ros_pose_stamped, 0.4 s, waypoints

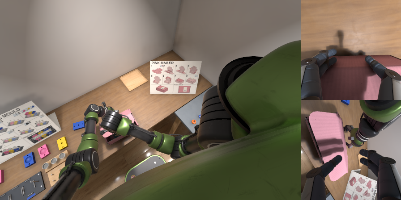R 442 5 278, 67 -2 -74, 74 -2 67, 43, tips 0 -30 146, 12 29 147, -12 29 146. L 588 23 72, 17 -3 -99, -12 -99 1, 70, tips 0 44 145, 12 -43 146, -12 -42 146. Base. Camera 93 -33 1021, 42 -26 -87, -52 -85 0
right_pose: {position: {x: 0.4424, y: 0.0046, z: 0.2777}, orientation: {x: 0.668, y: 0.652, z: 0.251, w: 0.256}}
right_gripper: {position: 0.0426}
right_thumb: {thumb_x: 0.0000, thumb_y: -0.0304, thumb_z: 0.1455}
right_index: {index_x: 0.0115, index_y: 0.0293, index_z: 0.1465}
right_middle: {middle_x: -0.0115, middle_y: 0.0294, middle_z: 0.1461}
left_pose: {position: {x: 0.5876, y: 0.0228, z: 0.0722}, orientation: {x: 0.994, y: -0.062, z: 0.086, w: 0.008}}
left_gripper: {position: 0.0695}
left_thumb: {thumb_x: 0.0000, thumb_y: 0.0442, thumb_z: 0.1451}
left_index: {index_x: 0.0115, index_y: -0.0426, index_z: 0.1465}
left_middle: {middle_x: -0.0115, middle_y: -0.0423, middle_z: 0.1459}
base: {forward: 0.0000, left: 0.0000, turn_left: 0.000}

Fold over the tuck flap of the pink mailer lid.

right_pose: {position: {x: 0.4412, y: 0.0041, z: 0.2780}, orientation: {x: 0.669, y: 0.652, z: 0.250, w: 0.255}}
right_gripper: {position: 0.0424}
right_thumb: {thumb_x: 0.0000, thumb_y: -0.0306, thumb_z: 0.1454}
right_index: {index_x: 0.0115, index_y: 0.0293, index_z: 0.1460}
right_middle: {middle_x: -0.0115, middle_y: 0.0295, middle_z: 0.1460}
left_pose: {position: {x: 0.5864, y: 0.0221, z: 0.0732}, orientation: {x: 0.994, y: -0.062, z: 0.087, w: 0.008}}
left_gripper: {position: 0.0702}
left_thumb: {thumb_x: 0.0000, thumb_y: 0.0443, thumb_z: 0.1449}
left_index: {index_x: 0.0115, index_y: -0.0428, index_z: 0.1465}
left_middle: {middle_x: -0.0115, middle_y: -0.0432, middle_z: 0.1469}
base: {forward: -0.0001, left: 0.0000, turn_left: 0.000}
